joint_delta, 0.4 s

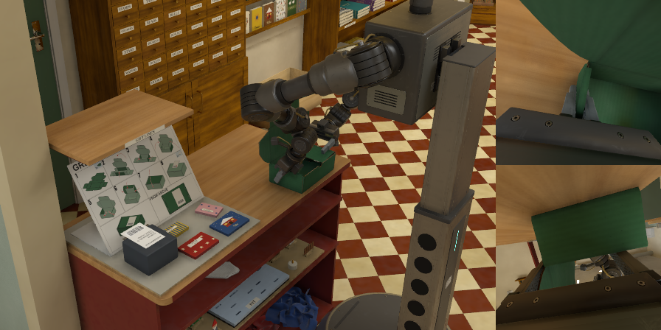R joints 39 35 -87 73 -14 40 31, 439 -91 80, 2 97 -25, -100 2 1, 110. L joints 63 11 -122 95 -49 -57 -13, 448 100 28, 47 0 -88, -1 -100 -1, 10. Torso joints 906. Base. Camera -654 1751 1213, 52 -69 -50, -80 -60 0

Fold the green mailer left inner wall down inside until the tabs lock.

R503499497495497500498501 L495499480485550509461499 T498 B500500500
